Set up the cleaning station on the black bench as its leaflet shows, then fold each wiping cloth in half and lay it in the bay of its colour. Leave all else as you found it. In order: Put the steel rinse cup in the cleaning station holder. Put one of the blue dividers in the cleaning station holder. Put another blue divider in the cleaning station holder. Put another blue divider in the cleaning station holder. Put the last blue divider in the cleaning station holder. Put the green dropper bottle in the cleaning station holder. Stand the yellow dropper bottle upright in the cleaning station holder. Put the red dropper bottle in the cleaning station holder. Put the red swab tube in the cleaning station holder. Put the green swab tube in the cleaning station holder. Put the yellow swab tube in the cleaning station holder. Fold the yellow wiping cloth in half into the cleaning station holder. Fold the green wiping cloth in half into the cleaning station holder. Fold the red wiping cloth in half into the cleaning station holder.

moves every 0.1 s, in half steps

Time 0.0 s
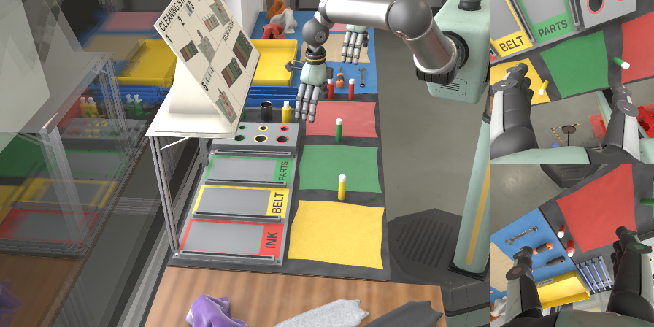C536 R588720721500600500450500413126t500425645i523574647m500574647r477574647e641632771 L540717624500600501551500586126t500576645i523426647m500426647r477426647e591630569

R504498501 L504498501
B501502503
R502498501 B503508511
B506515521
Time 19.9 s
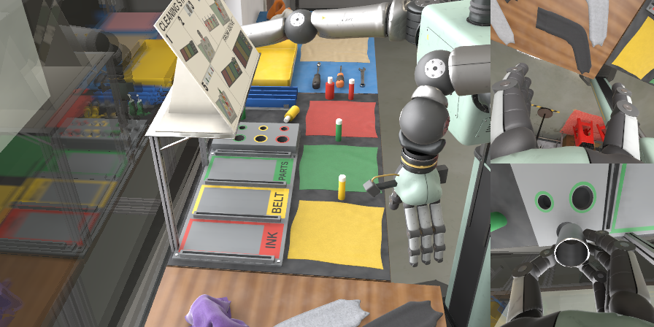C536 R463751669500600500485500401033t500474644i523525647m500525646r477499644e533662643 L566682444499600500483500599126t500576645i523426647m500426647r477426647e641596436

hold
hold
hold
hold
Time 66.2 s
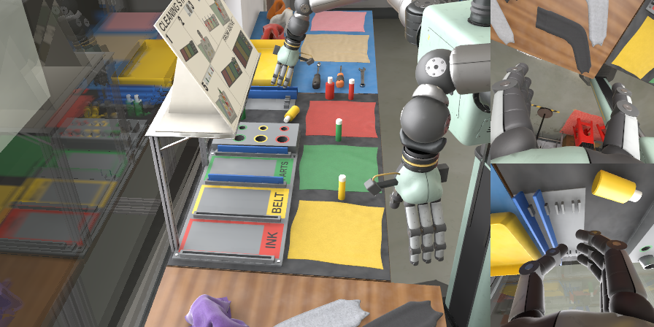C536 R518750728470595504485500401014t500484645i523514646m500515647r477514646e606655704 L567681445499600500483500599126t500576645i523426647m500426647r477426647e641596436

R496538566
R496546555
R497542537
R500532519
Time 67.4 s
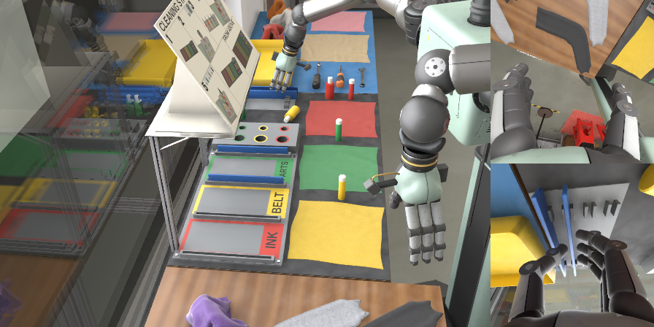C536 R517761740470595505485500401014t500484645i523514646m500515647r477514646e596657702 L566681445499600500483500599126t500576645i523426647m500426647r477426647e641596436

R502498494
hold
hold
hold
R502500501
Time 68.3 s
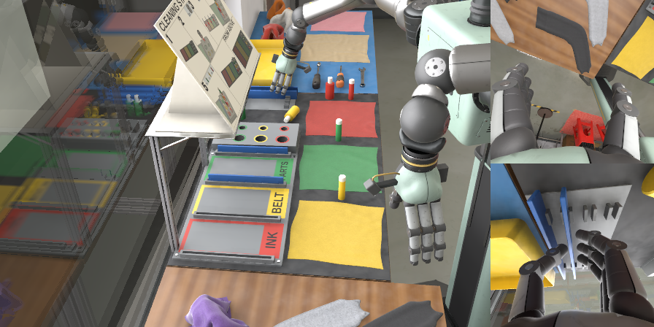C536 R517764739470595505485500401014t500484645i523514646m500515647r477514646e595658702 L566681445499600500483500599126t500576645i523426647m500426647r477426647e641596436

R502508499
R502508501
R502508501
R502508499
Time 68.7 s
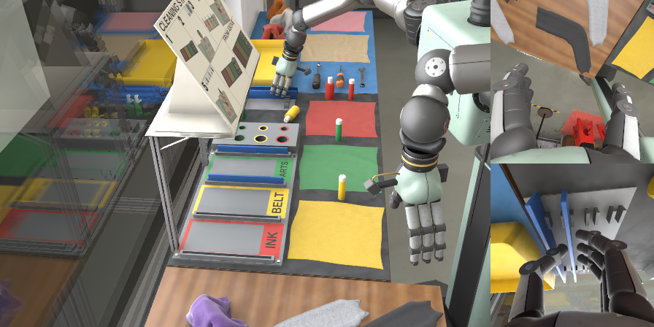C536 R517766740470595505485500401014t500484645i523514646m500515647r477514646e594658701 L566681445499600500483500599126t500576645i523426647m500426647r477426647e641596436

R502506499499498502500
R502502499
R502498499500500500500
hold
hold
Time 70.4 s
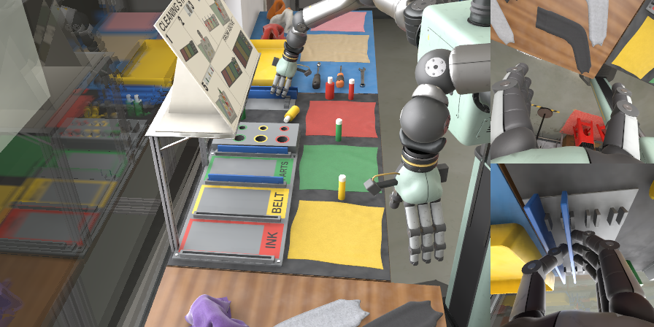C536 R517767740469595504486500401003t500486645i523507647m500507647r477507647e594658701 L567681445499600500483500599126t500576645i523426647m500426647r477426647e641596436

Rt500525487i500490495m500489494r500490495
Rt500527485i500488494m500486494r500488494
Rm500486493r500487493
Ri500487494m500485493r500486493
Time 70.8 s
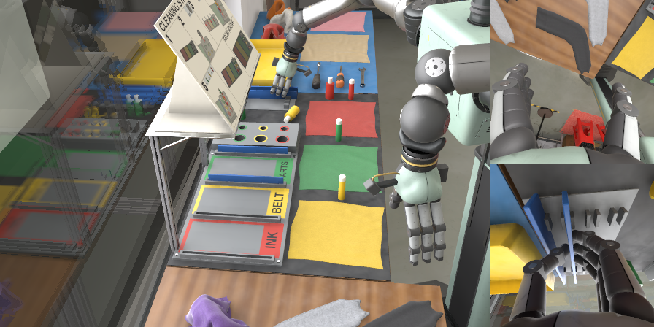C536 R517767740469595504486500401000t500489644i523507646m500507647r477507646e594658701 L566681445499600500483500599126t500576645i523426647m500426647r477426647e641596436

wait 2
R502490499
R502482499
R502474499
R501468496
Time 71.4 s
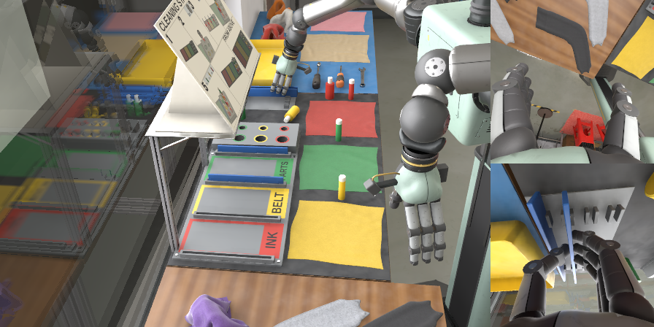C536 R517764740469595504486500401000t500489644i523507646m500507647r477507646e595658702 L566681445499600500483500599126t500576645i523426647m500426647r477426647e641596436

R502464499
R503462497
R503460490
R505454483
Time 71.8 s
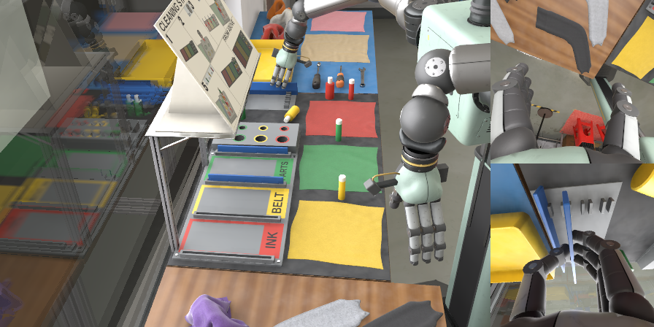C536 R517756739469595504486500401000t500489644i523507646m500507647r477507646e599656702 L566681445499600500483500599126t500576645i523426647m500426647r477426647e641596436

R506446468e532496506
R505442456e535500502
R504450440
R499464429
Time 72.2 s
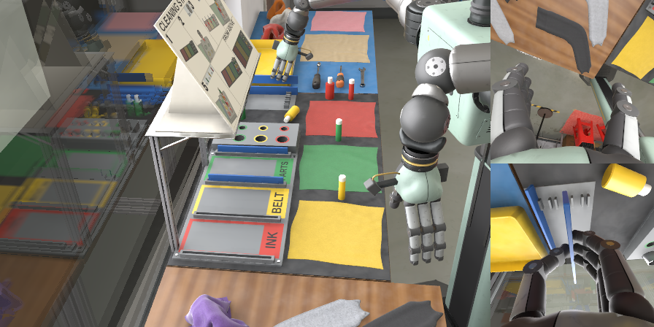C536 R517745729469595504486500401000t500489644i523507646m500507647r477507646e607655704 L567681445499600500483500599126t500576645i523426647m500426647r477426647e641596436

R497482420
R494490412
R495496408
R495498408
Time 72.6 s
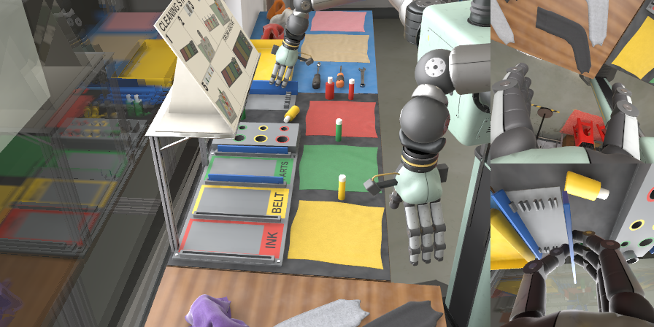C536 R516743711469595505486500401000t500489644i523507646m500507647r477507646e609655704 L566681445499600500483500599126t500576645i523426647m500426647r477426647e641596436

R495498408
R493498406
R493498408
R493498408
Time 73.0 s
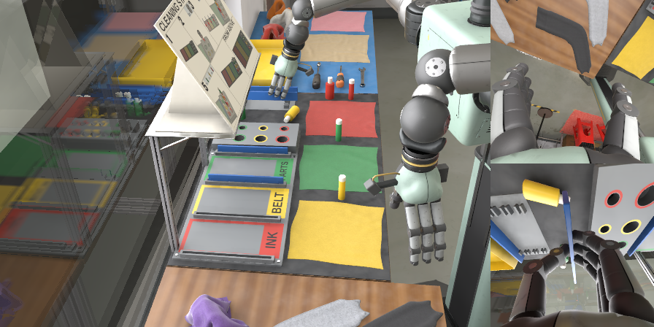C536 R514743691469595505486500401000t500489644i523507646m500507647r477507646e605655703 L567681445499600500483500599126t500576645i523426647m500426647r477426647e641596436

R493500408
R493504406
R492508410
R492510412
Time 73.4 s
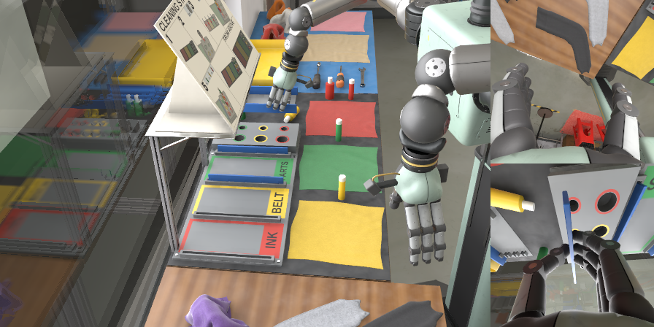C536 R512744670469595504486500401000t500489644i523507646m500507647r477507646e595655702 L566681445499600500483500599126t500576645i523426647m500426647r477426647e641596436

R492514412
R490516409e430500476 Le496500499
R490516409499500502500
R490514411
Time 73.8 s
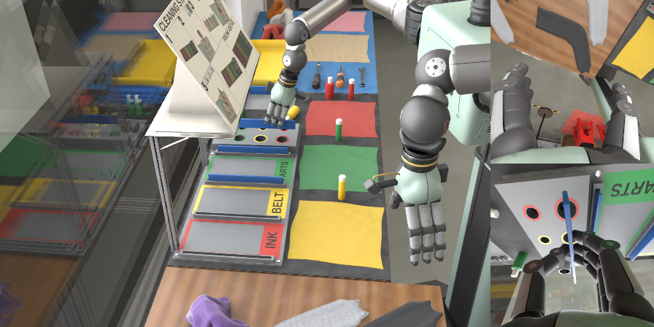C536 R509748651468595504486500401000t500489644i523507646m500507647r477507646e580656697 L566681445499600500483500599126t500576645i523426647m500426647r477426647e641596436

R494518410
R490514409
R492510412
R492506410
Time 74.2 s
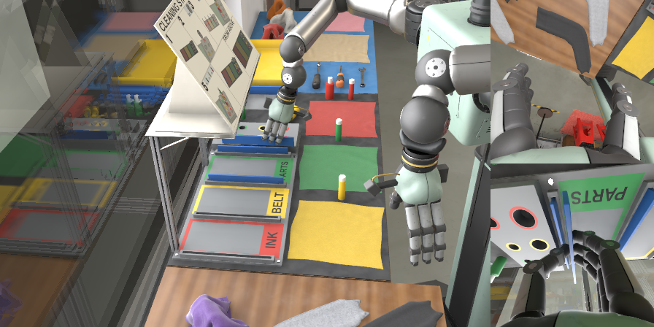C536 R506751631468595504486500401000t500489644i523507646m500507647r477507646e564658687 L566681445499600500483500599126t500576645i523426647m500426647r477426647e641596436

R493502408e425502437
R493500408e428502430
R492498410e433502425
R493500408e437504420
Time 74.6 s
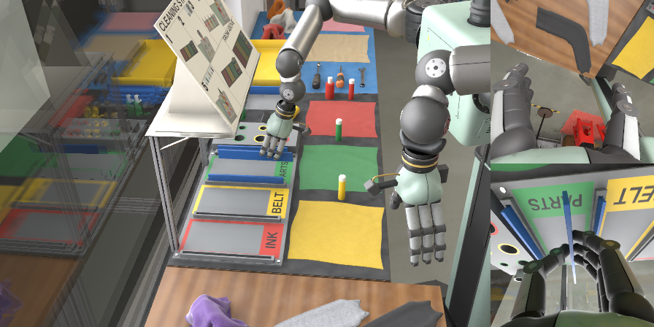C536 R504752611468595504486500401000t500489644i523507646m500507647r477507646e548659673 L567681444499600500483500599126t500576645i523426647m500426647r477426647e641596436

R490500409e441498419
R491500407499498502500e445488412
R490498411e452486410
R488500409501500504500e455484402
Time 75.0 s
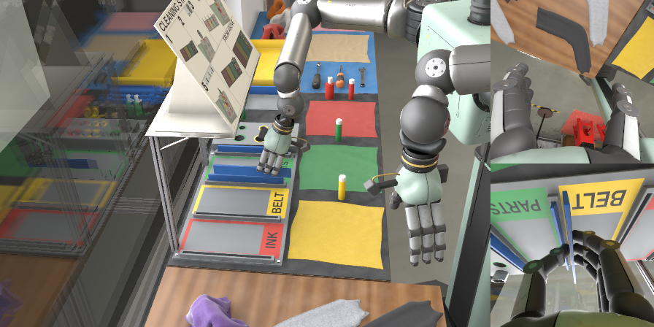C536 R501752591467594504486500401000t500489644i523507646m500507647r477507646e536657654 L566682444499600500483500599126t500576645i523426647m500426647r477426647e641596436

R489504413501500504500e462486405
R485500414500500506500e473492406
R483506419500500506500e478504414
R482510423500498506500e485512420
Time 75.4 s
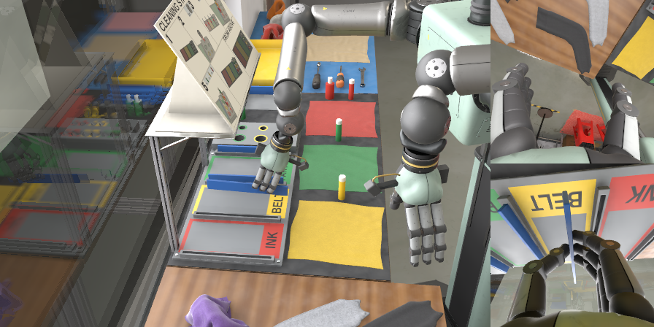C536 R497753572464593505486500401000t500489644i523507646m500507647r477507646e530655633 L567681444499600500483500599126t500576645i523426647m500426647r477426647e641596436

R479516439
R476520455499500504500
R479520473
R485514487
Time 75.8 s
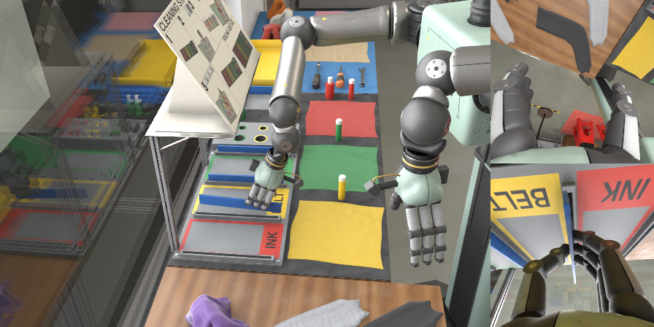C536 R492758561461592505486500401000t500489644i523507646m500507647r477507646e528659622 L567682444499600500483500599126t500576645i523426647m500426647r477426647e641596436

R493508496
hold
hold
hold
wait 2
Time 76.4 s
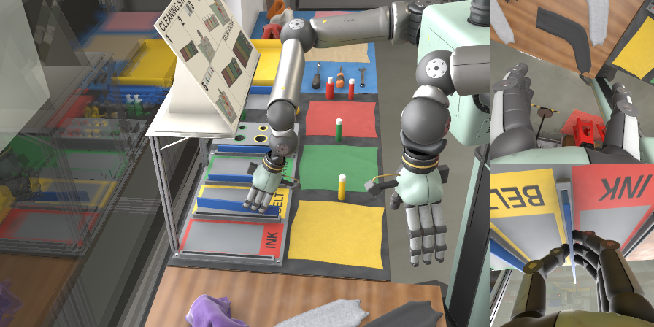C536 R490759560461592505487500401000t500489644i523507646m500507647r477507646e528660621 L567681444499600500483500599126t500576645i523426647m500426647r477426647e641596436

R502498507
hold
hold
hold
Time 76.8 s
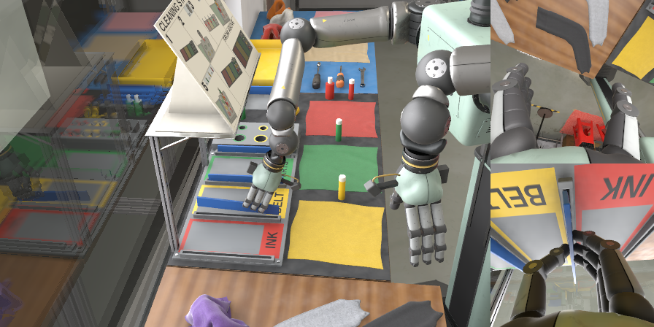C536 R490759560461592505487500401000t500489644i523507646m500507647r477507646e528660621 L567681444499600500483500599126t500576645i523426647m500426647r477426647e641596436

hold
R499502502
R497506503
R496508505
R497508503500498500500
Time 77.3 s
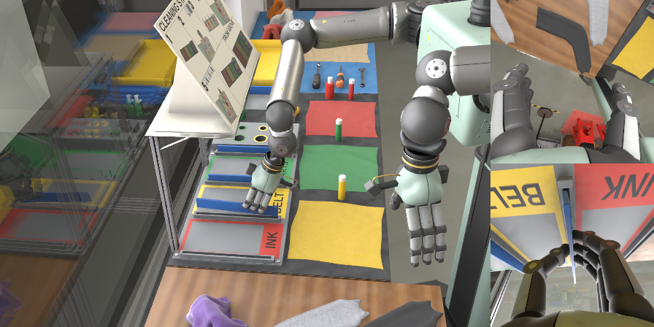C536 R490760561461592505487500401000t500489644i523507646m500507647r477507646e528661621 L567682444499600500483499599126t500576645i523426647m500426647r477426647e641596436

R499508504
R501508502
R503508503
R503508503
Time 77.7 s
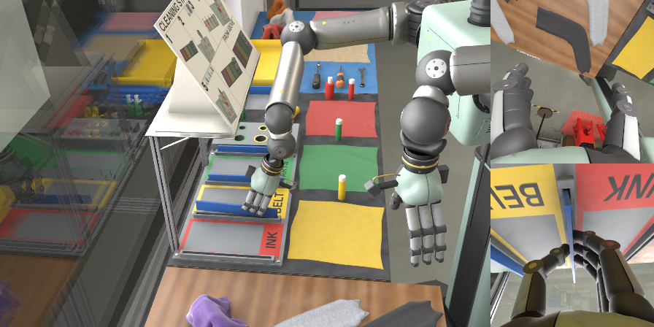C536 R489762561461592505488500401000t500490644i523507646m500507647r477507646e529662621 L567682444499600500483500599126t500576645i523426647m500426647r477426647e641596436

R501508502499500498500t500524486i500486493
R499506504499500496500
R499504504499500496500
R499502504499500496500
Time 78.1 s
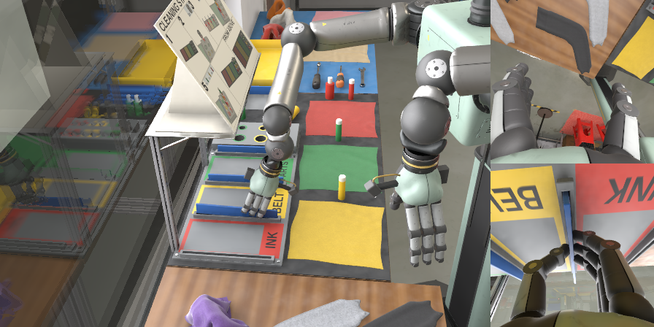C536 R489764561464593504488500401000t500490644i523507646m500507647r477507646e529663621 L567682444499600500483499599126t500576645i523426647m500426647r477426647e641596436

R501502504499500496500
R501502504499500496500
R501502504501500496500
R501502504501500496500
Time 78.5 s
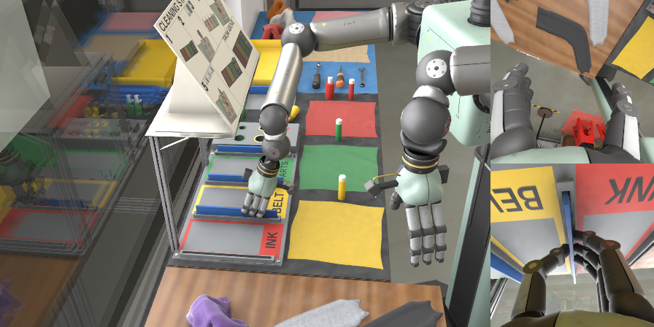C536 R489765561467594504487500401000t500490644i523507646m500507647r477507646e529663621 L567681444499600500483500599126t500576645i523426647m500426647r477426647e641596436

hold
R501502504501500498500
R501498502500500500500
R503500503
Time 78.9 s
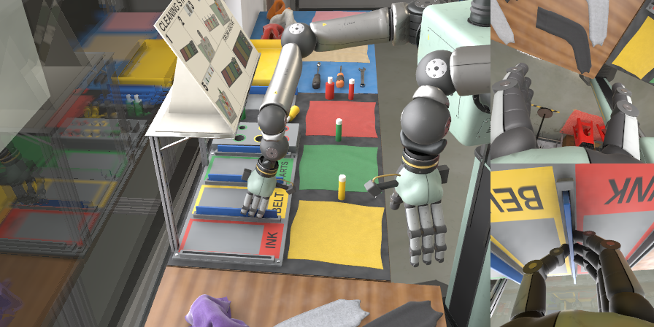C536 R489765561468595504487500401000t500490644i523507646m500507647r477507646e529663621 L567682444499600500483499599126t500576645i523426647m500426647r477426647e641596436

hold
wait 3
Rt500523488i500487494m500486494r500487494
Rt500511495i500494497m500493497r500494497
R503498503t500499500i500499500m500499500r500499500
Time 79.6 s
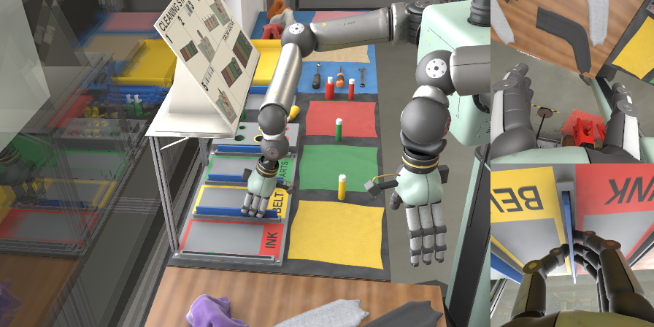C536 R489765561468595504487500401001t500489644i523507646m500507647r477508646e529663621 L567681444499600500483500599126t500576645i523426647m500426647r477426647e641596436

R503496503i500501500m500501500r500501500
R504494501
R510490501t500500499i500501500m500501500r500501500
R515482498i500501500m500501500r500502500
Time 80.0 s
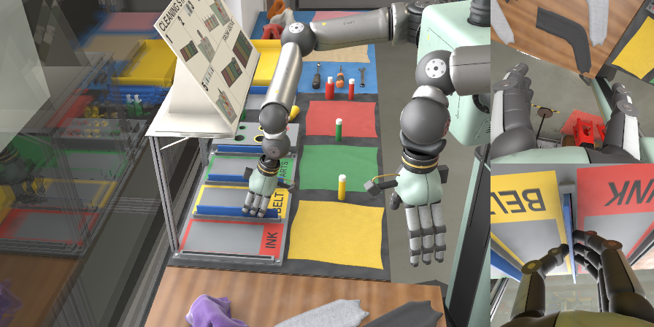C536 R490764561468595504487500401005t500487645i523509647m500509647r477509647e529663621 L566682444499600500483500599126t500576645i523426647m500426647r477426647e641596436

R521474498t500496499i500504499m500504499r500504499
R528468498r500504500
R531464501t500497500i500504500m500505500r500504500
R530462503t500499501
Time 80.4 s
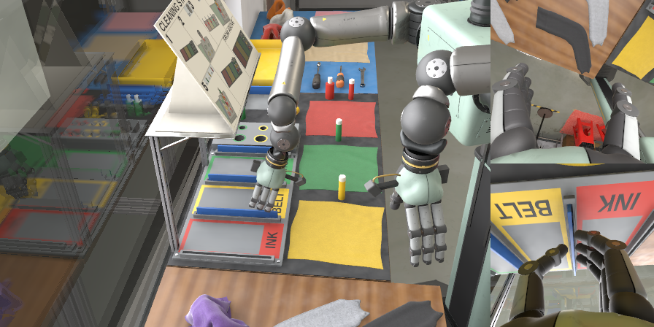C536 R496757560468595504488500401012t500484644i523513646m500513647r477513646e529660623 L567681444499600500483499599126t500576645i523426647m500426647r477426647e641596436

R518474503i500502501r500502500
hold
hold
hold
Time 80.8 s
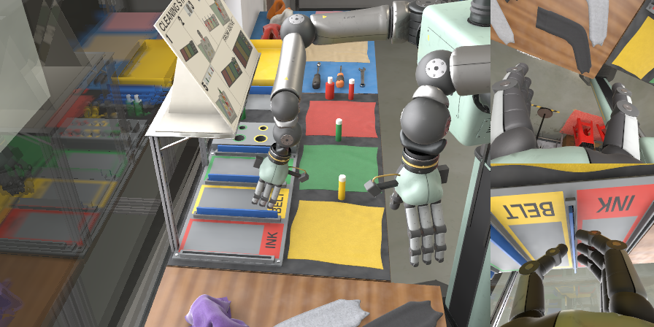C536 R497755560468595504487500401013t500483645i523514647m500515647r477515646e528658624 L566682444499600500483499599126t500576645i523426647m500426647r477426647e641596436

hold
hold
R507498525
R509496551
R510494576500502500500
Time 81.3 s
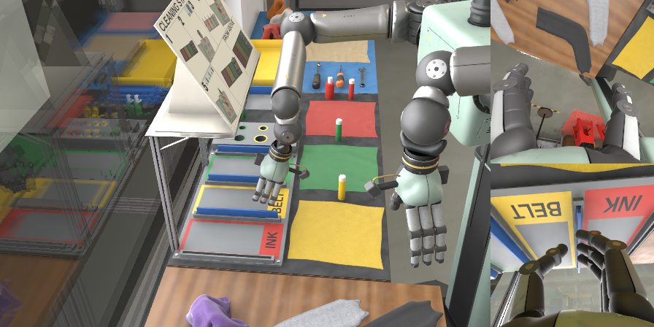C536 R498754565468595504487500401013t500484645i523514647m500515647r477515646e529658629 L567682444499600500483499599126t500576645i523426647m500426647r477426647e641596436

R511494593e515486582
R511494600501502498500
R513492600
R514494598
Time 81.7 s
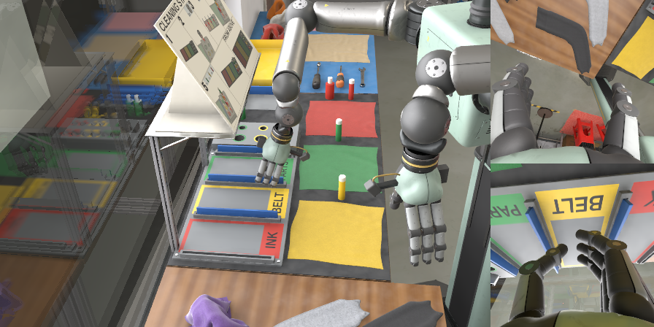C536 R501753586469595504486500401013t500484645i523514647m500515647r477515646e534655648 L567681444499600500483499599126t500576645i523426647m500426647r477426647e641596436

R511496600
R512496598e545490585
R512496598
R511496600
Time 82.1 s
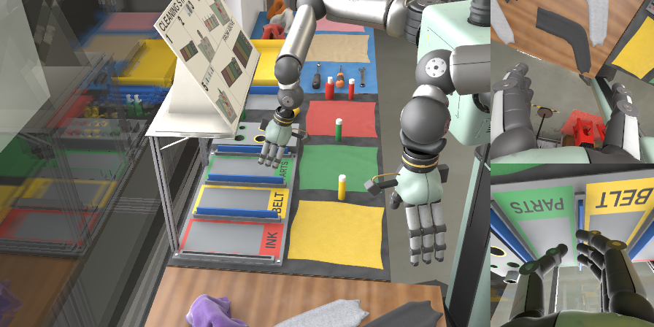C536 R504752607469595504486500401013t500484645i523514647m500515647r477515646e545654668 L566681444499600500483500599126t500576645i523426647m500426647r477426647e641596436

R511496600
R513494600
R514494598
R514494598
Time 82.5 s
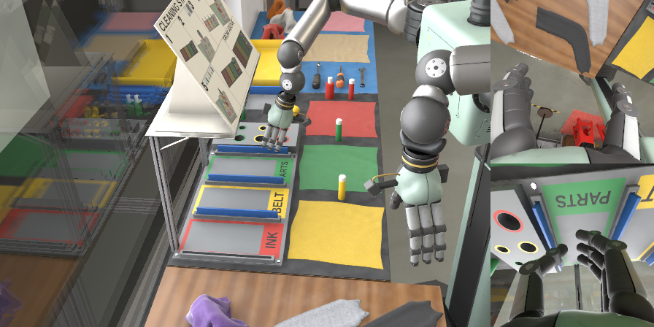C536 R506752629470595504486500401013t500484645i523514647m500515647r477515646e561654685 L567681445499600500483500599126t500576645i523426647m500426647r477426647e641596436

R512492598
R512490598
R514488598
R514488596
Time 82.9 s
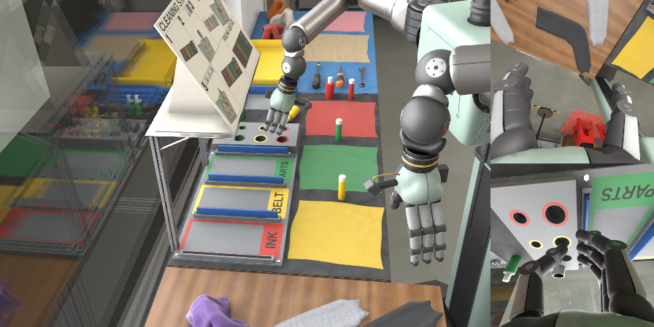C536 R509750650470595504486500401013t500484645i523514647m500515647r477515646e579655696 L567681445499600500483500599126t500576645i523426647m500426647r477426647e641596436

R514488596
R512490596
R514490598
R514492598
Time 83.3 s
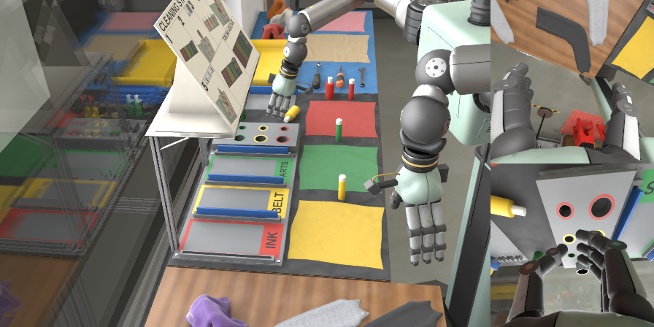C536 R512748672470595504486500401013t500484645i523514647m500515647r477515646e595656702 L567681445499600500483500599126t500576645i523426647m500426647r477426647e641596436

R514494596501502502500
R515496595e546508506
R514498596e539508504
R512498596e529508502
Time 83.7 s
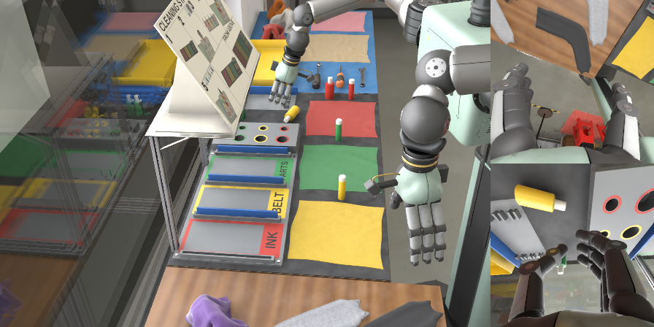C536 R515748693469595505485500401013t500484645i523514647m500515647r477515646e606657703 L567681445499600500483500599126t500576645i523426647m500426647r477426647e641596436

R512498596
R514498596
R513498594
R510498595
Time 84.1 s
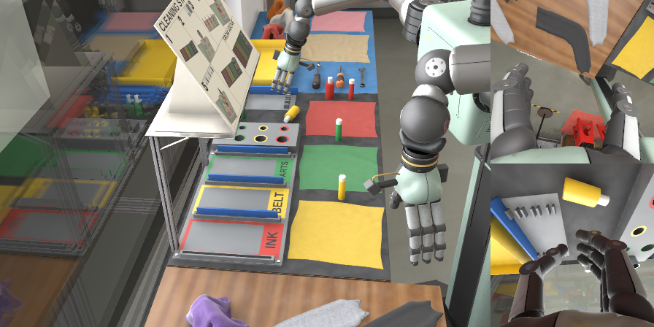C536 R518748715469595505485500401013t500484645i523514647m500515647r477515646e609657704 L567681445499600500483500599126t500576645i523426647m500426647r477426647e641596436

R510500595
R509504593
R505512592
R501526584
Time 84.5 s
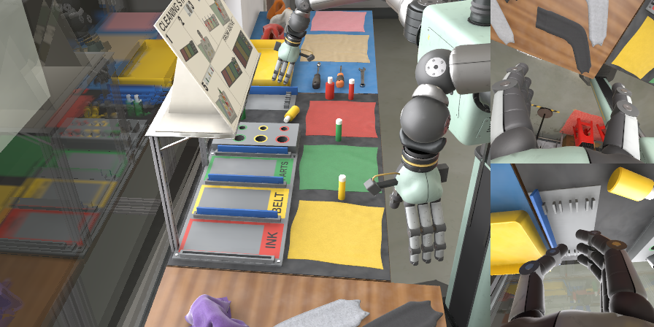C536 R519749736469595504485500401013t500484645i523514647m500515647r477515646e605656703 L567681445499600500483500599126t500576645i523426647m500426647r477426647e641596436

R497536570
R497534549
R499526529
R501512511
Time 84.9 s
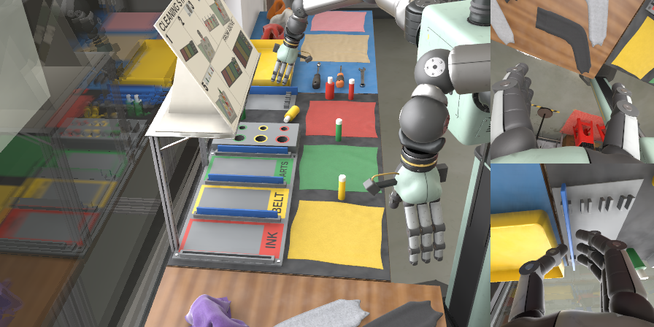C536 R518757748470595505485500401013t500484645i523514647m500515647r477515646e595657701 L566681445499600500483500599126t500576645i523426647m500426647r477426647e641596436

hold
R502496499
hold
hold
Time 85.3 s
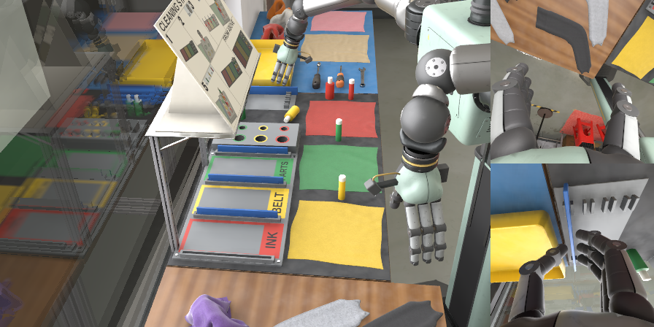C536 R519757748469595505485500401013t500484645i523514647m500515647r477515646e594657701 L567681445499600500483500599126t500576645i523426647m500426647r477426647e641596436

hold
R503498497
R502498494
hold
